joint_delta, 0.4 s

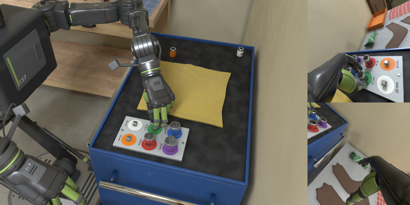R joints 78 81 -51 113 82 -83 27, 443 -382 1065, 0 0 -100, 100 6 0, 96, tips 15 -12 123, 24 105 124, 6 106 125, -10 40 66, -21 39 60. L joints 94 23 -85 87 80 -54 23, 557 -41 1006, 5 -13 -99, -69 71 -13, 29, tips 14 -25 124, 23 -69 126, 6 -68 125, -10 -43 57, -22 -41 52. Torso joints 372. Base. Camera 750 -621 1674, -23 68 -70, 95 32 0

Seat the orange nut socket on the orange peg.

R502498501500500497501500t500500500i499500500m500500500r500500500l500500500 L549566515553512439564508t501504500i500496500m500495500r500502508l500501505 B500500500
